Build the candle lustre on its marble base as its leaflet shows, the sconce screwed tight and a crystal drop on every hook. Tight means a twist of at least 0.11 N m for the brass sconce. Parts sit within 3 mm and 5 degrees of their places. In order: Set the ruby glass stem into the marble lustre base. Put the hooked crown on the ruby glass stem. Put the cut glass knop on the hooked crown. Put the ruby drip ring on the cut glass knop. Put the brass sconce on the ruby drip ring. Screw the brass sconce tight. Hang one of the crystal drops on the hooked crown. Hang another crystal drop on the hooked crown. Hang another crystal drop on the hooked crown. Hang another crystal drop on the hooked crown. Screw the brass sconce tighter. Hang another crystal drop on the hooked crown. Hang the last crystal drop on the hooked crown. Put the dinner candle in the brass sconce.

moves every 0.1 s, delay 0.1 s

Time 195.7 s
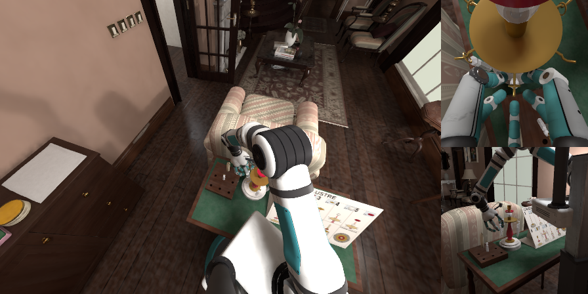C556 R538700338541587471409541494040t500469647i530491647m514518646r482525647l479493646e534570290

R493497504
R487494509
R488486508
R492479504500499500500
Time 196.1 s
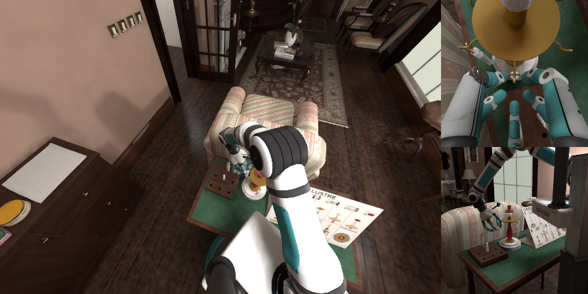C556 R535698341541586471409541494040t500469647i530491647m514518646r482525647l479493646e533571290

R493480501500492499500
R492488499499486498500
R491496497498483497500
R491499497499481497500
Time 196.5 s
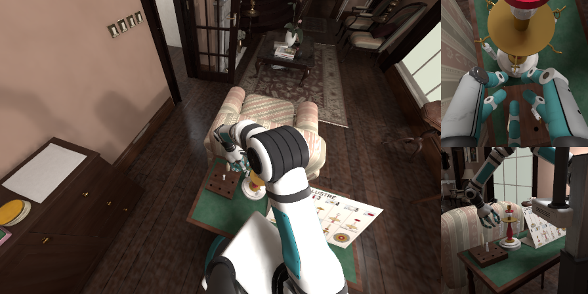C556 R531691342546585476412542480040t500469647i530491647m514518646r482525647l479493646e531568288

R492501496499481498500
R492501496499482498500
R492502496500482497500
R492502496500481497500
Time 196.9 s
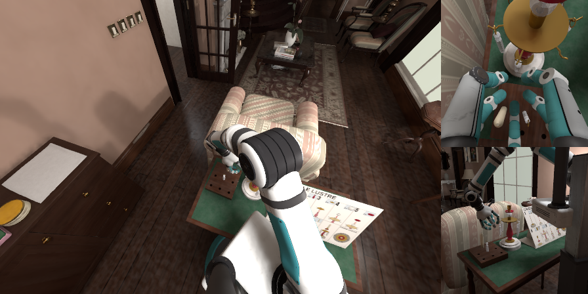C556 R528692341554583489422545456040t500469647i530491647m514518646r482525647l479493646e526567284

R492502496500481497500
R492501496500482497500
R492502496500482497500
R492502497501481497500
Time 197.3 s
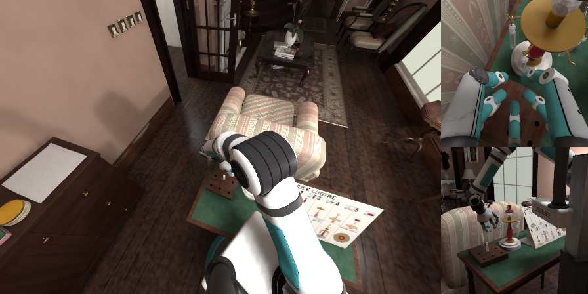C556 R524693340559581505440548436040t500469647i530491647m514518646r482525647l479493646e522565281

R492502496501481497500
R492502496501482497500
R492503496501482498500
R491503496501481498500
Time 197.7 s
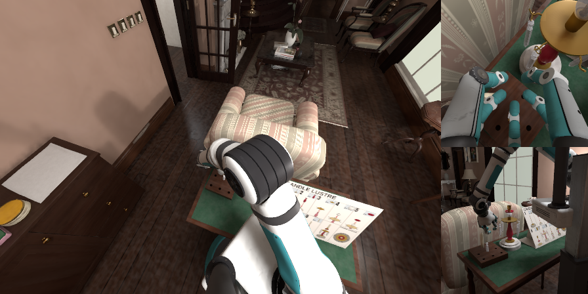C556 R521694340559578522462551423040t500469647i530491647m514518646r482525647l479493646e518563277

R492503496502481498500
R492503496502482498500
R491503496502482498500
R491504497502481498500
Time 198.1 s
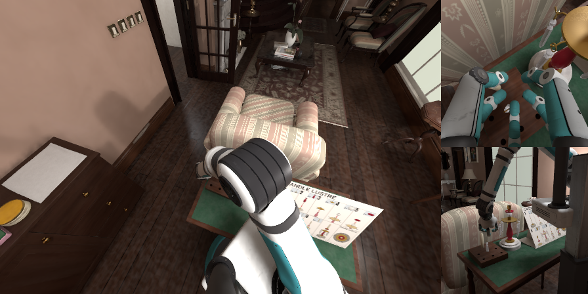C556 R517696339553575540487553417040t500469647i530491647m514518646r482525647l479493646e516561273

R491504496502481498500
R491504496502482498500
R491505496502482498500
R491506496503482499500
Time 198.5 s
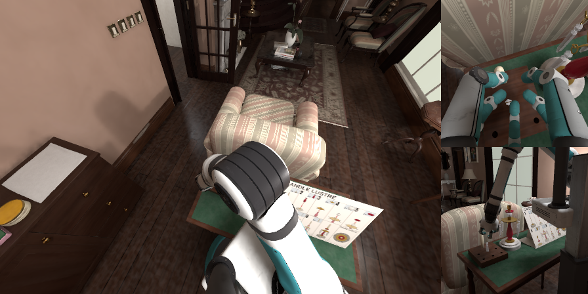C556 R512698338542572555512556418040t500469647i530491647m514518646r482525647l479493646e514560271

R491505497503483499500
R491505497502485499500
R494503498501490500500
hold
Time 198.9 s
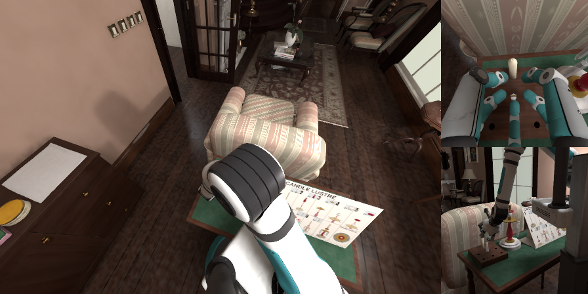C556 R507701337528570566533558425040t500469647i530491647m514518646r482525647l479493646e512561270

hold
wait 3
R502499500
hold
hold
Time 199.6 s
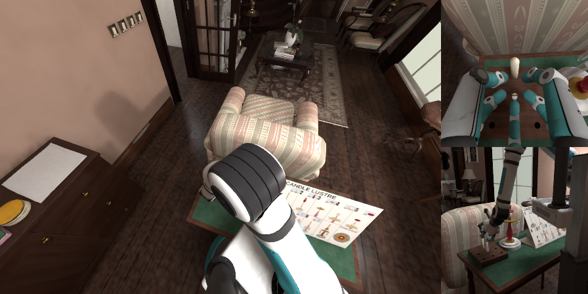C556 R507701337527570566533558426040t500469647i530491647m514518646r482525647l479493646e513561270

hold
R500508499
R500518499
R500527500
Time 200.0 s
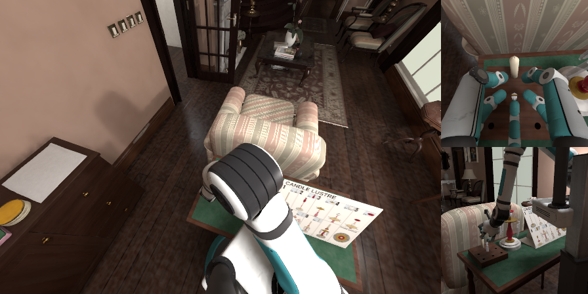C556 R507703337527570566533558425040t500469647i530491647m514518646r482525647l479493646e512562271

R501531499
R501528499
R501523499
R501518499
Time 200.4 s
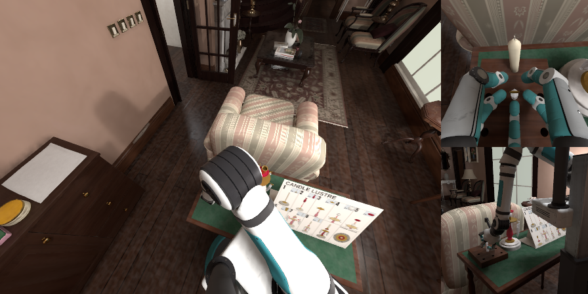C556 R507716337528570566533558426040t500469647i530491647m514518646r482525647l479493646e507572276

R501514499
hold
R501502499
hold
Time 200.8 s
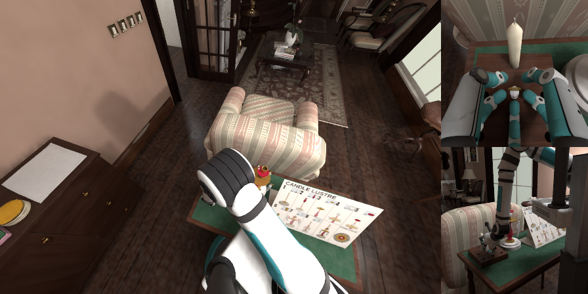C556 R507721337527570566533558426040t500469647i530491647m514518646r482524647l479493646e505578279

hold
Rm496495500l506502500
Rr499502501
Rm496495500l506502500
Rm496495500r499503501l506502500
Rm497496500
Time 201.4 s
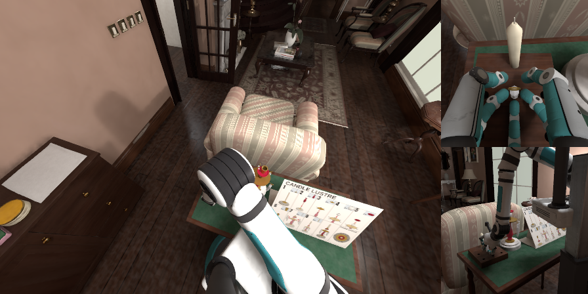C556 R507721337527570566533558425036t500469647i530491647m510514647r482524647l484494647e505578279

Rr499503501
hold
Rm498497499r499504500l503502499
Rm497496499l505503498
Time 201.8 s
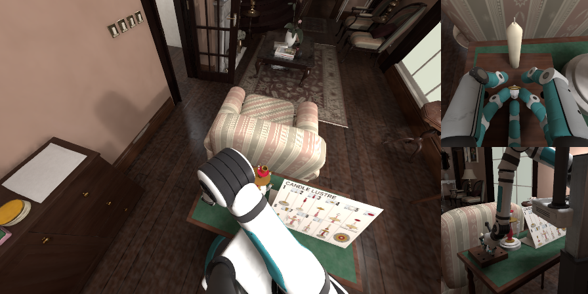C556 R507721337527570566533558425034t500469647i530491647m508511647r482525647l487495647e505578279

Rm496495498l506503498
Rm495494497l507503497
Rm494494496r499503501l507504496
R501498499m493494495l507504495
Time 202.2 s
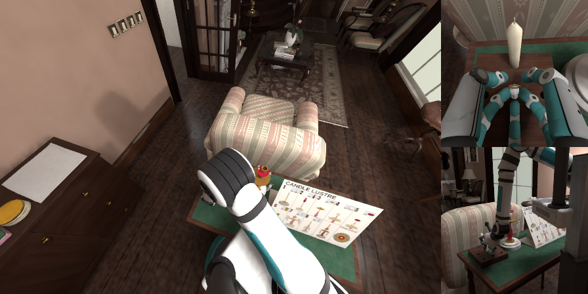C556 R507721337527570566533558425033t500469647i530491647m508510648r482525646l488496648e505577279

R501489499
R501479499m499500499r500499500l500501499
R501471498500502500500m499501498
R502467495499504500500l501502498
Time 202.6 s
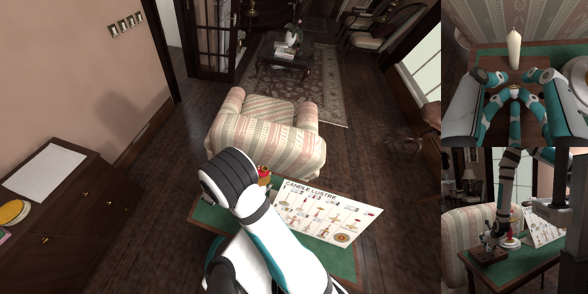C556 R508715337528570566532558425034t500469647i530491647m508510647r482526647l487495647e508571276

R506473488498510501500m497500498l503503498
R510483481497515502500m496498498l504503497
R511488479496517503500m496496499l506502498
R513489479495518503500
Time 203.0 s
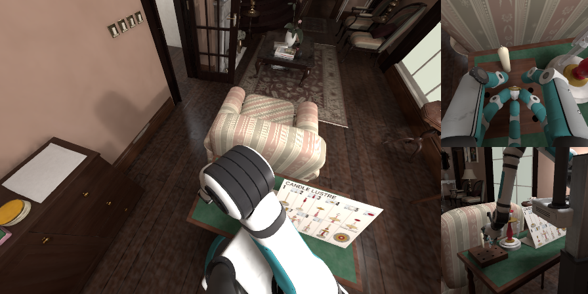C556 R510706332535572560521557420034t500469647i530491647m507512646r482525647l487497646e510564271

R515490480495518503500
R516490482495518504500
R518490484496518504500
R520490485496518504500
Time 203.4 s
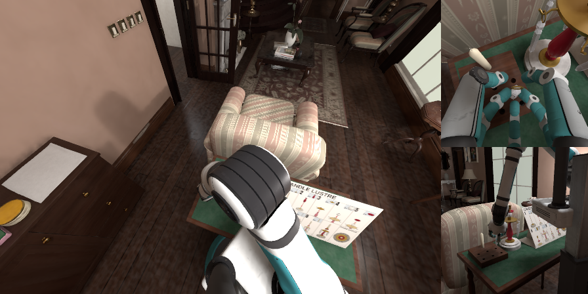C556 R516701323544578544496551414034t500469647i530491647m508511648r482525647l488496647e514558267

R522490487496518505500
R524490489496517506500
R523492492496515506500
R520493494497512505500
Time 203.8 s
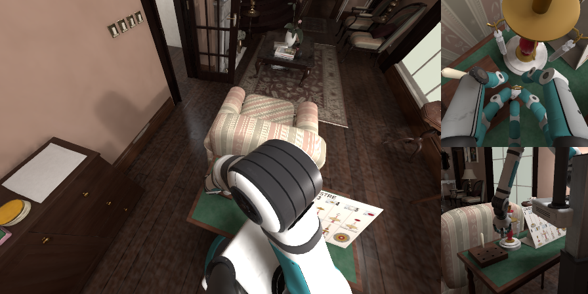C556 R525697317548584527470545416034t500469647i530491647m508511648r482525647l488496647e521552266

R512495497498507503500
R505498499
R501499500500501500500
hold
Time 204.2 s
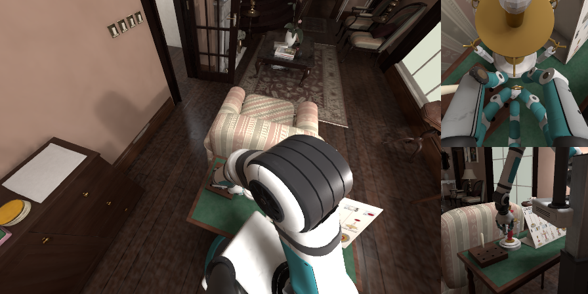C556 R530696316546587519458540419034t500469647i530491647m508511648r482525647l488496647e526550266

hold
R502500502500501500500
R504500504500503500500
R505501504
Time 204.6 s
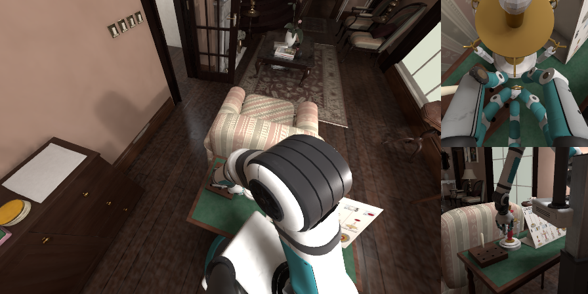C556 R531696317546587518457540419034t500469647i530491647m508511648r482525647l488496647e527550267

R506501503
R507502502
R507503501
R505504500
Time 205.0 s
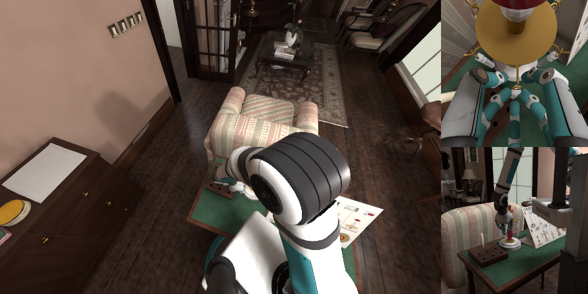C556 R533697318547587518455540420034t500469647i530491647m508511648r482525647l488496647e527551268

R504506500
R503505501
R503503501
hold
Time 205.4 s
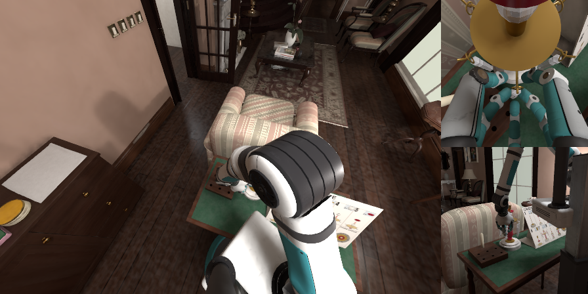C556 R535699318547587518455540420034t500469647i530491647m508511648r482525647l488496647e527552270

hold
hold
Rm504505500l494498500
hold
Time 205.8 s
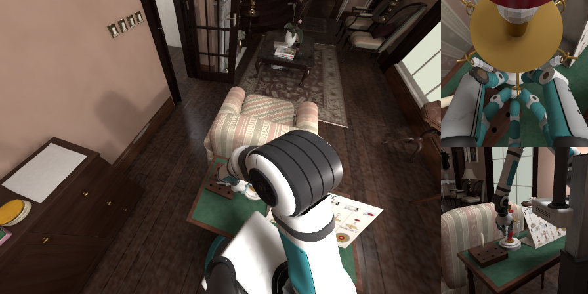C556 R535700319547587518455540420034t500469647i530491647m508511648r482525647l488496647e527552271

Rm504505500l494498500
Rm504505500l493498500
Rm502503500
Rl497499500
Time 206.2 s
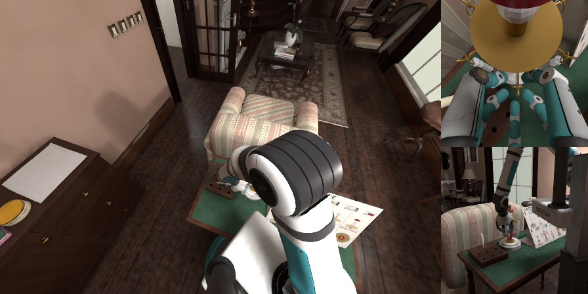C556 R535699319547587518455540420038t500469647i530491647m512517647r482525647l482494647e527552271

hold
Rm500500499
hold
hold
